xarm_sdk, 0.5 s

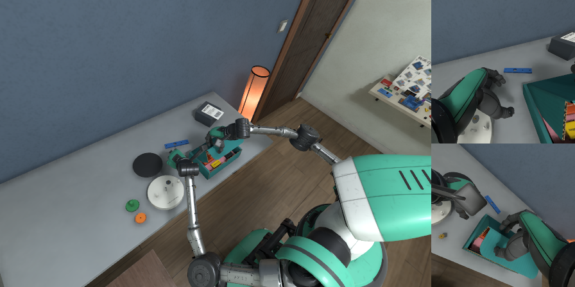R 588 60 180, -6 -1 -100, 100 0 -6, 43, tips 15 18 124, 24 75 125, 6 76 125, -10 41 66, -22 39 60. L 662 176 88, 12 -41 -90, -99 -16 -6, 63, tips 15 -8 124, 23 -85 125, 6 -85 125, -10 -41 66, -22 -39 59. Base. Camera 247 514 904, 38 -50 -78, -66 -73 15
right.set_servo_cartesian([588.4, 60.1, 179.9, -176.5, 0.6, 89.8])
right.set_gripper_position(380)
right.move_thumb(14.9, 17.6, 124.1)
right.move_index(23.8, 75.4, 125.1)
right.move_middle(5.8, 75.7, 125.3)
right.move_ring(-10.2, 40.6, 66.3)
right.move_little(-21.6, 38.7, 59.7)
left.set_servo_cartesian([662.2, 175.9, 88.4, -176.2, -25.3, -82.3])
left.set_gripper_position(554)
left.move_thumb(15.4, -7.8, 124.3)
left.move_index(23.4, -85.4, 125.3)
left.move_middle(6.4, -85.3, 125.4)
left.move_ring(-9.7, -40.7, 65.6)
left.move_little(-21.6, -39.2, 59.2)
base.move(0.0, 0.0, 0.0)

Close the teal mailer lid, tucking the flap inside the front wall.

right.set_servo_cartesian([588.5, 60.1, 179.4, -176.5, 0.6, 89.8])
right.set_gripper_position(369)
right.move_thumb(14.9, 18.6, 125.0)
right.move_middle(5.9, 76.0, 124.7)
right.move_ring(-10.3, 40.7, 66.3)
right.move_little(-21.3, 38.7, 59.7)
left.set_servo_cartesian([679.3, 154.4, 76.8, -172.2, -25.8, -105.3])
left.set_gripper_position(559)
left.move_thumb(15.4, -7.9, 124.4)
left.move_index(23.4, -85.6, 125.3)
left.move_middle(6.4, -85.5, 125.5)
left.move_ring(-9.7, -40.7, 65.8)
left.move_little(-21.4, -39.2, 59.3)
base.move(-0.1, 0.0, 0.0)
